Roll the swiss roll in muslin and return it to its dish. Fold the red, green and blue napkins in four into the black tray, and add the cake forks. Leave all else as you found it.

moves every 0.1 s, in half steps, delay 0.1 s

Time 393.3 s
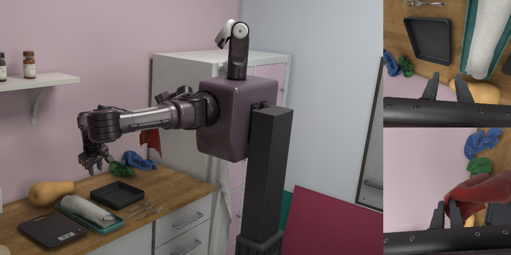C516 R457622702431553550548585478009e559647708 L410669639495585552434537434029e440589535

hold
hold
hold
hold
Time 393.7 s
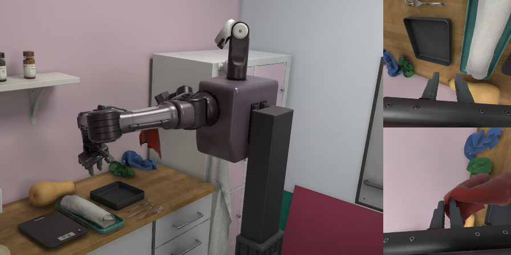C516 R457622702431553550548585478009e559647708 L410669639495585552434537434029e440589535

hold
hold
hold
hold
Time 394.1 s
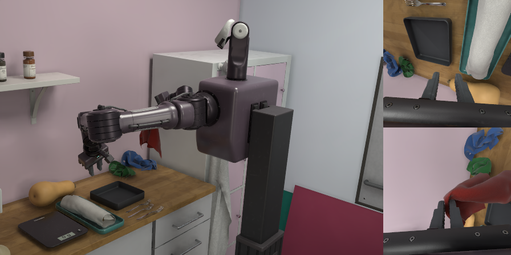C516 R457622702431553550548585478009e559647708 L410669639495585552434537434029e440589535

hold
hold
hold
hold
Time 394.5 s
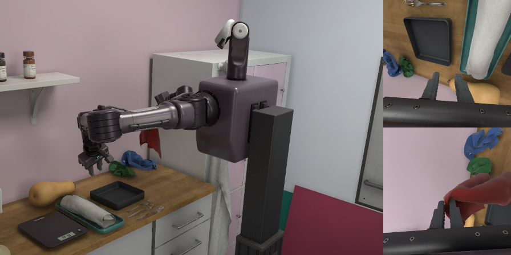C516 R457622702431553550548585478009e559647708 L410669639495585552434537434029e440589535

L506498501501500502500
L507498503502502503503
L512498506505506504500
L517496507506506505500
